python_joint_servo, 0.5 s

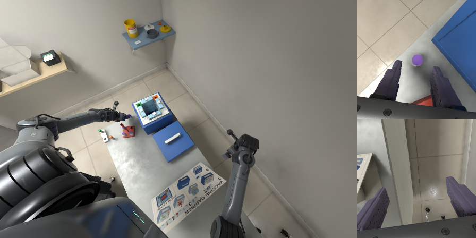R joints 17 -5 -13 79 3 -95 115, 521 -121 220, 1 3 -100, 97 -24 1, 94. L joints -14 62 -28 64 -12 -2 -102, 318 651 87, 45 13 -88, 28 -96 1, 48. Torso joints 671. Base. Camera 208 37 1002, 34 26 -91, 61 -80 0
right.servo_j([0.288, -0.090, -0.223, 1.383, 0.049, -1.662, 2.003])
right.gripper.move(0.094)
left.servo_j([-0.250, 1.082, -0.496, 1.123, -0.217, -0.043, -1.775])
left.gripper.move(0.048)
torso.move(0.671)
base.move(0.000, 0.000, 0.000)

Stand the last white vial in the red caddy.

left.servo_j([-0.079, 0.978, -0.561, 0.922, -0.254, 0.011, -1.880])
